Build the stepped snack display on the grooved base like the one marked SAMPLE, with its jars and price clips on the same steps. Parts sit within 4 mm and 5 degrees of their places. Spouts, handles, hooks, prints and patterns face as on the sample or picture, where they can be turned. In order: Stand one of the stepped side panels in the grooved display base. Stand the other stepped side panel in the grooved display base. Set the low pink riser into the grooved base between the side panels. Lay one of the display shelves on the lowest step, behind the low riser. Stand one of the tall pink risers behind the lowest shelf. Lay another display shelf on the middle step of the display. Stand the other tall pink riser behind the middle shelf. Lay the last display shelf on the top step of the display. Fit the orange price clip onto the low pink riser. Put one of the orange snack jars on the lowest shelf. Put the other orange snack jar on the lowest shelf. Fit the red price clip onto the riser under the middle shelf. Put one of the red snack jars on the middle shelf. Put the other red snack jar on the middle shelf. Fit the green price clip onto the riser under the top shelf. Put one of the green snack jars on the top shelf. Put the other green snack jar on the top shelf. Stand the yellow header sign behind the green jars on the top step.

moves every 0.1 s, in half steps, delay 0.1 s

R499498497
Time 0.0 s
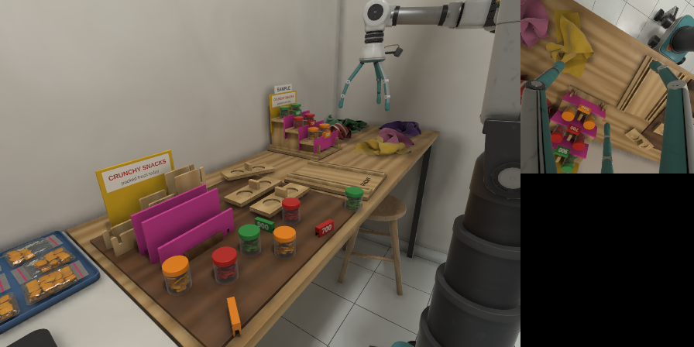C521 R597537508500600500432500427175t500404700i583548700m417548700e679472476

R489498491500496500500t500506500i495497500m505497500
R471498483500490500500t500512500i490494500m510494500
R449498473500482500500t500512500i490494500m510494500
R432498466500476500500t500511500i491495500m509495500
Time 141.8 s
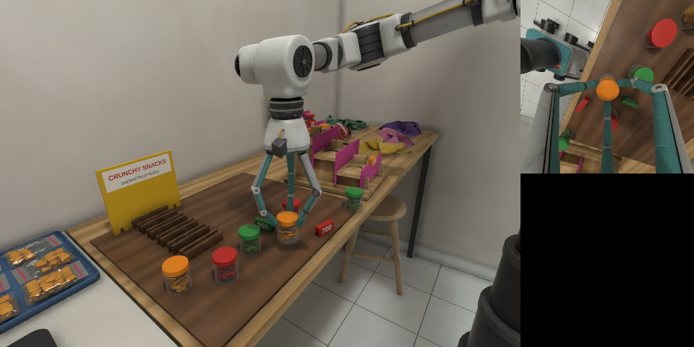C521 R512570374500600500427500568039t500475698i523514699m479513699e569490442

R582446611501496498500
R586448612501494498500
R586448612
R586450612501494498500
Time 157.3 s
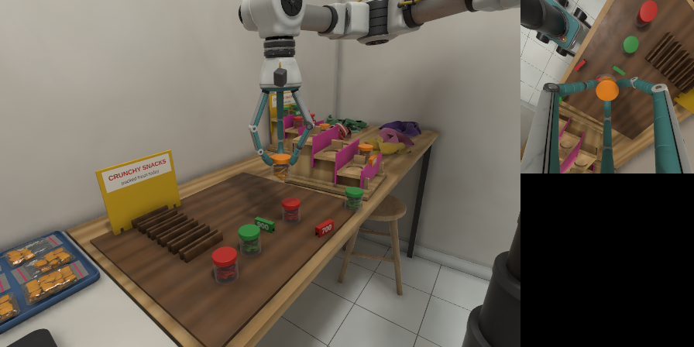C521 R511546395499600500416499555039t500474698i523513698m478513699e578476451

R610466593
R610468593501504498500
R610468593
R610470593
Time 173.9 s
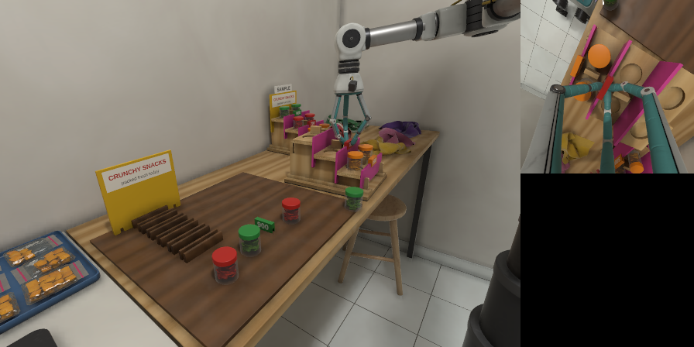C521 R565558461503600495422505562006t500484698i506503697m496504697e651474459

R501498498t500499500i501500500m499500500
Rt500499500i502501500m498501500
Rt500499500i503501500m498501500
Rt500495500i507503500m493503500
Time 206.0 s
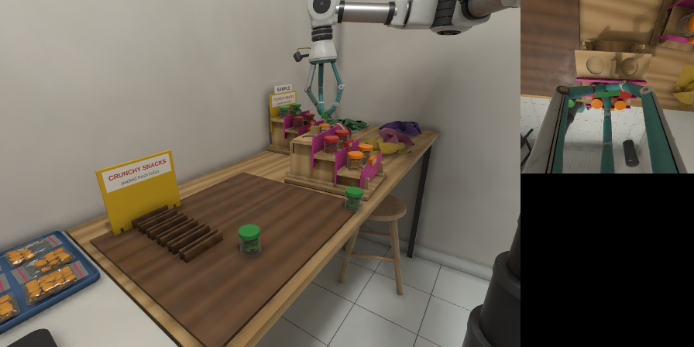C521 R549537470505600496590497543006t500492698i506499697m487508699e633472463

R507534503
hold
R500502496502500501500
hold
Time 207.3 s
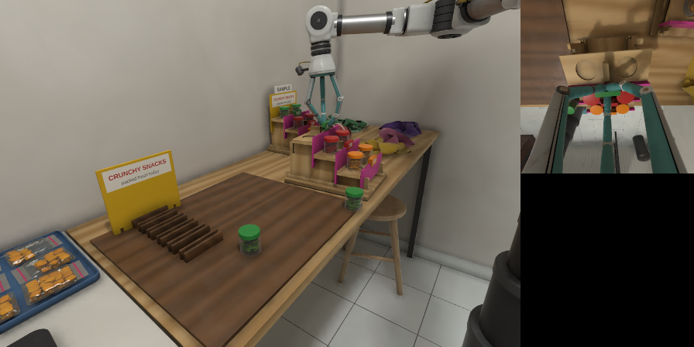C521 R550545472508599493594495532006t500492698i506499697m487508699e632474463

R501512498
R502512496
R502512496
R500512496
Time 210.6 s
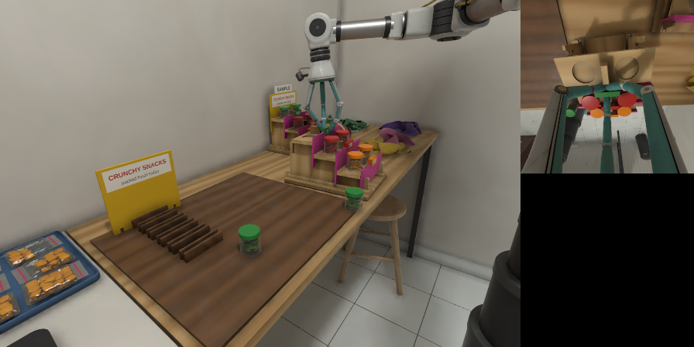C521 R550549472508599492595494530010t500490697i507500696m485509700e632476463

Rt500490501i509508502m495503499
Rt500492502i508508503m497501500
R501498498i505505502m500500501
Rt500498501i503503501m501499500
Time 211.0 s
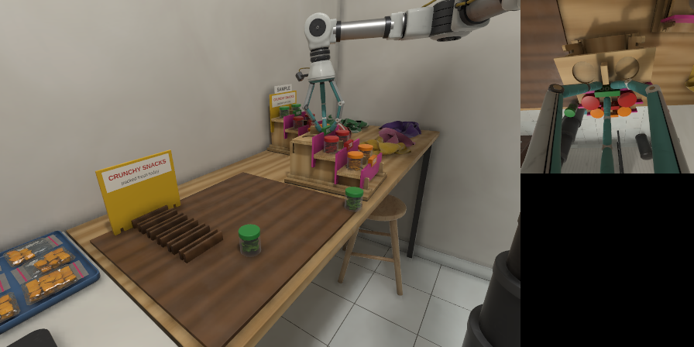C521 R550549472508599492595494530027t500481698i515507698m480511699e632476463

hold
hold
hold
R499476497
R503456497t500497500i503502500m498502500
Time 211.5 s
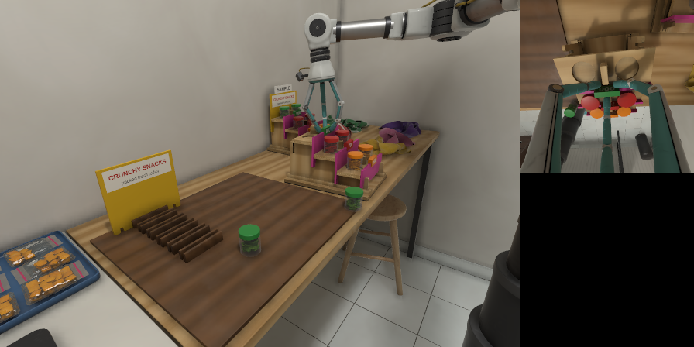C521 R550549472508599492595494530029t500479699i518510699m482510699e632476463

R525440489502500501500t500491500i508505500m493505500
R555442479504500502500t500487500i512507500m488507500
R589470467505500504500t500488500i511507500m489506500
R611500457504500506500
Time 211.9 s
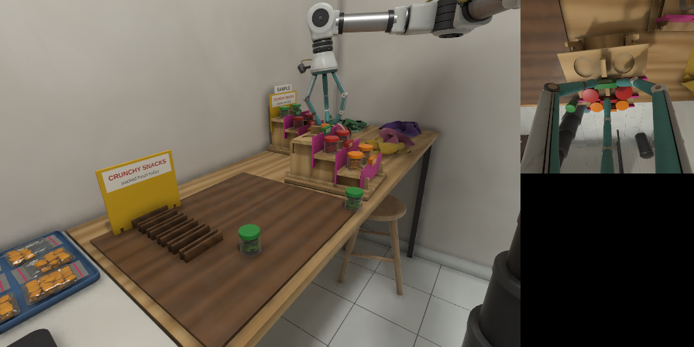C521 R553542471508599493595495530047t500470700i526515699m475515699e635473463

R622526451504500506500
R623538450504500506500
R623540450505500504500
R624542448505500504500
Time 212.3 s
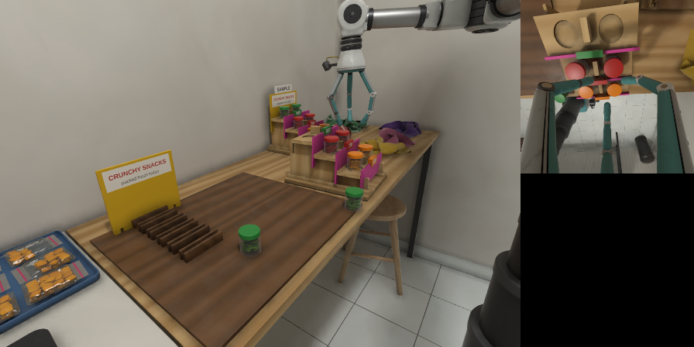C521 R571544465504600496595497530061t500463699i532519699m468518699e656472458

R621546449505500504500
R613550452504500506500
R589550463
R560546474503500503500
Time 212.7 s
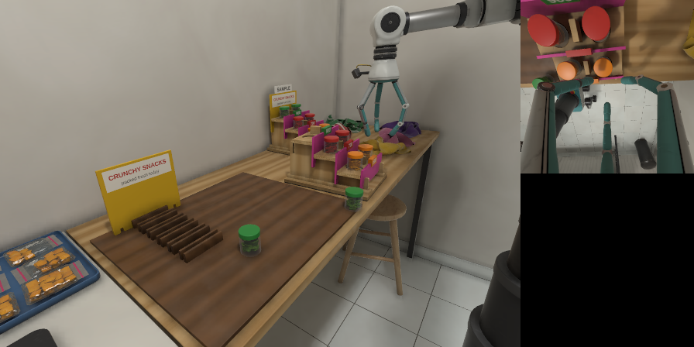C521 R590551458501600499595499530061t500463699i532519699m468518699e677469448

R531532485
R512518492
hold
hold
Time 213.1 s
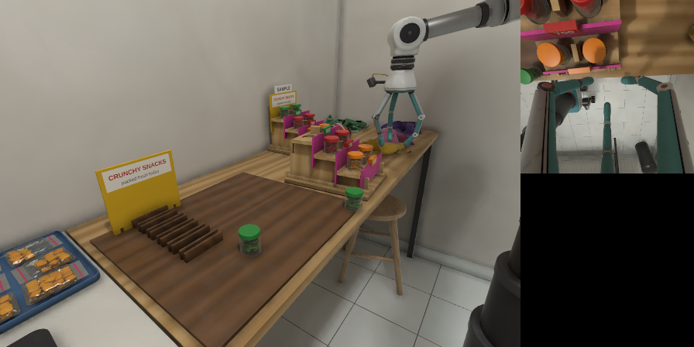C521 R598558455500600500595500530061t500463699i532519699m468518699e684466443

R499498497
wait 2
B500501500
B501507500
B501519500
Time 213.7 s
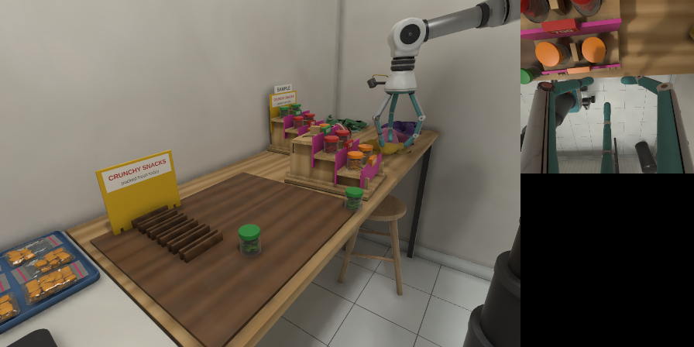C521 R598558455500600500595500530061t500463699i532519699m468518699e684466443

B502533500
B503547500
R491490485501500498500 B504557500
B504563500
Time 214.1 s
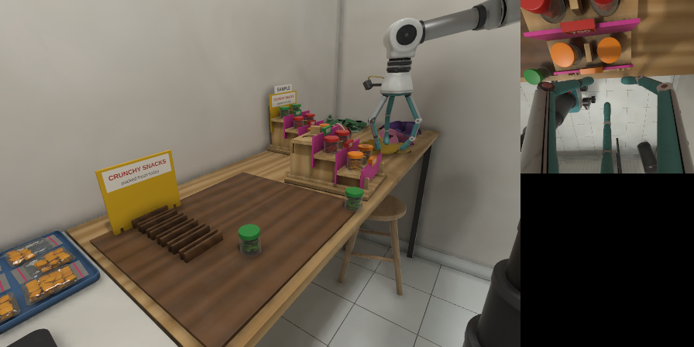C521 R591559448499600500595501530061t500463699i532519699m468518699e675467435

B504565501
B504565501
B504561500
B503554500
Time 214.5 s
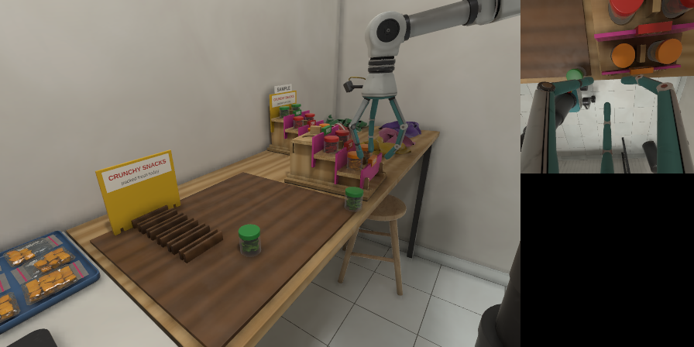C521 R571557426500600500595500530061t500463699i532519699m468518699e657467416

B503544500
B502533500
B501520500
R505502504
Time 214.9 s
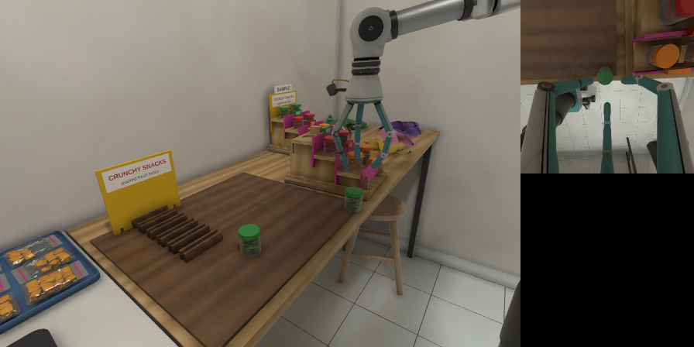C521 R558557412501600500595499530061t500463699i532519699m468518699e644466401

hold
hold
hold
hold
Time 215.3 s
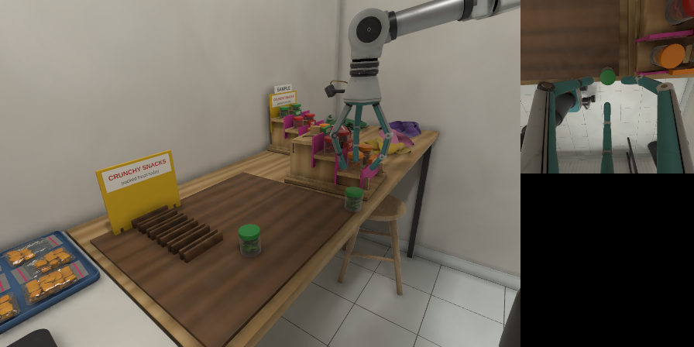C521 R558558412500600500595500530061t500463699i532519699m468518699e643466400

hold
hold
hold
hold
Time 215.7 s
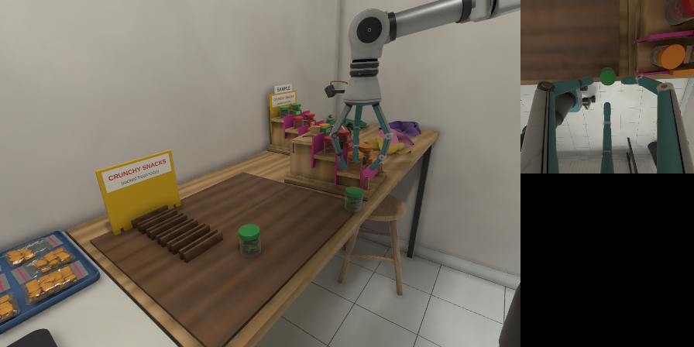C521 R557558412500600500595500530061t500463699i532519699m468518699e643466400

hold
R501518498
R500538500
R502554501
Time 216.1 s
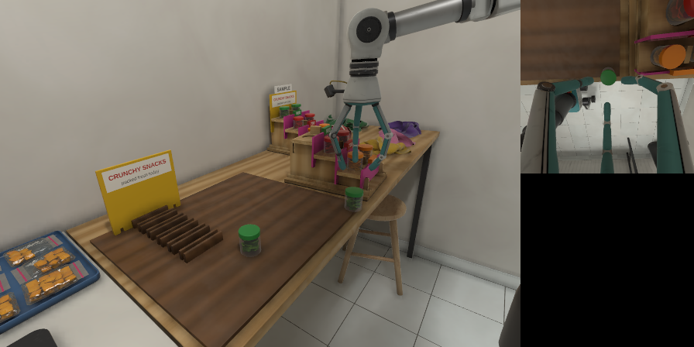C521 R557558412500600500595500530061t500463699i532519699m468518699e643466400

R501556503
R500540500
hold
hold
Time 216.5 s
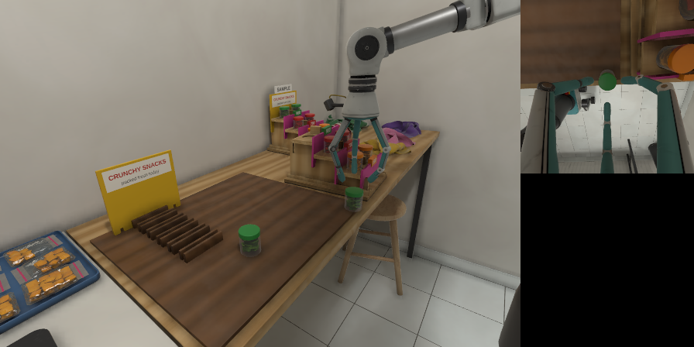C521 R557567412500600499595500530061t500463699i532519699m468518699e641468401

hold
hold
R501512498502502501500
R501526498
R502538496
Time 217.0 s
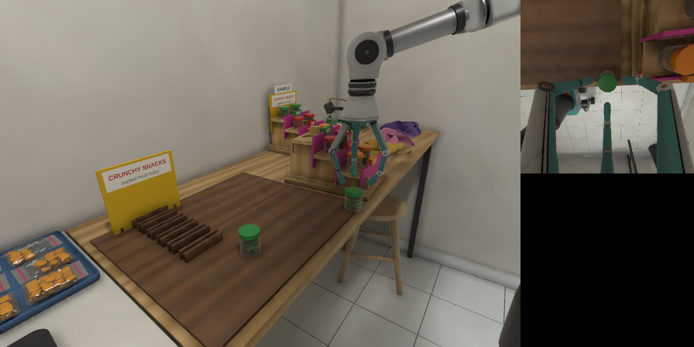C521 R557568412500600500595500530061t500463699i532519699m468518699e641468402

R499540497t500503500i498499500m502499500
R502538496t500505500i496498500m504498500
R499534497t500505500
R500522496t500505500i496497500m504498500
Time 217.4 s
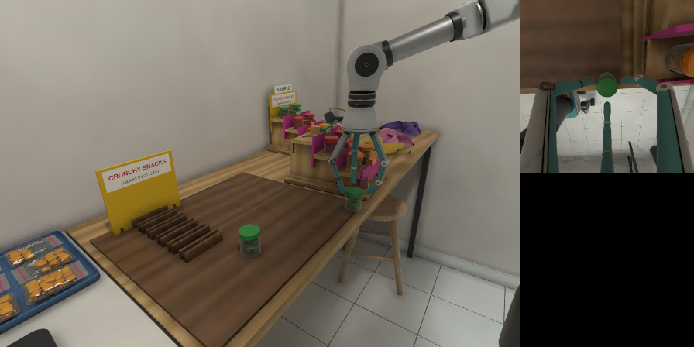C521 R557575413500600500596500529057t500466700i531518699m470518699e639470403

Rt500504500i496497500m504497500
Ri496498500
Rt500504499i495497499m505497499
Rt500502500i499499500m502499500
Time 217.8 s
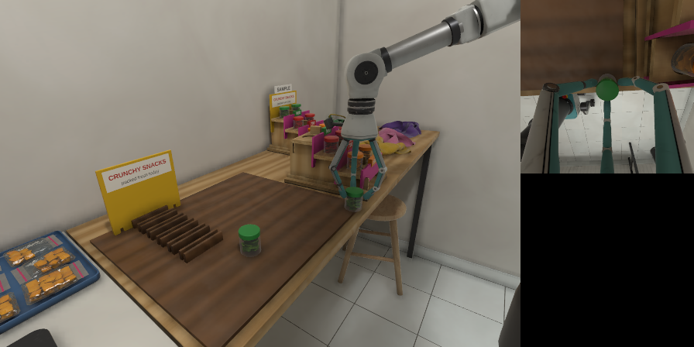C521 R557578412500600500596500529046t500471699i526515699m475514699e638470403

R501498498t500504500i496498500m504498500
Rt500504499i494497499m505497499
Rt500510497i486492496m513492496
Rt500516495i479488493m521488493
hold
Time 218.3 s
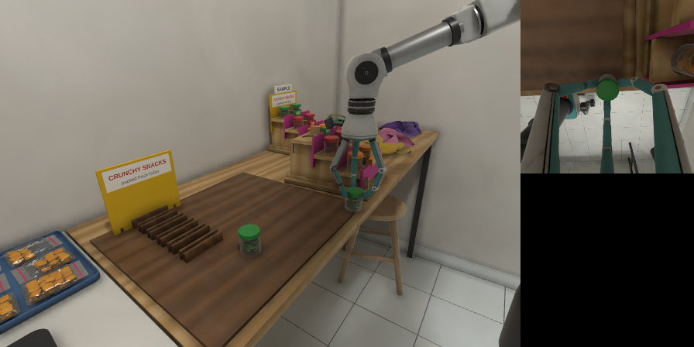C521 R557578412500600500596500529040t500474699i523514699m477513699e638470403

Ri480488493
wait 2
R499474497
R500448500
R499416506
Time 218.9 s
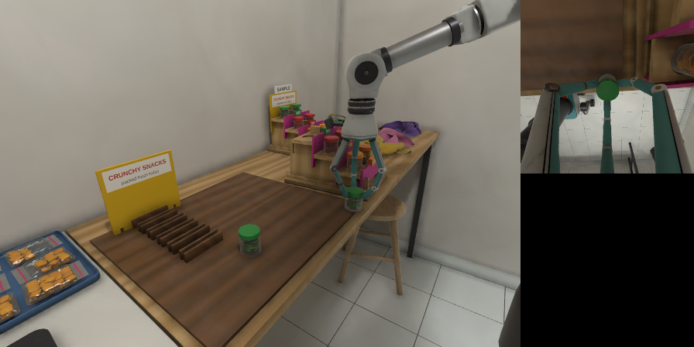C521 R557578412500600500596500529039t500475698i523514699m478513699e639470403

R498398514
R497388527
R496388540
R495392557
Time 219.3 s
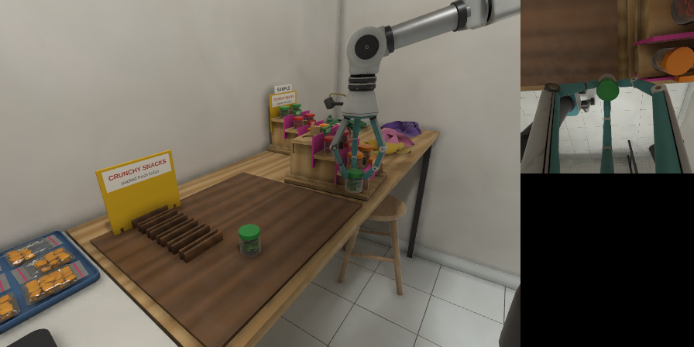C521 R557563415500600501596500529039t500475698i523514699m478513699e642467401

R493396571
R492400588
R490406603
R489414613
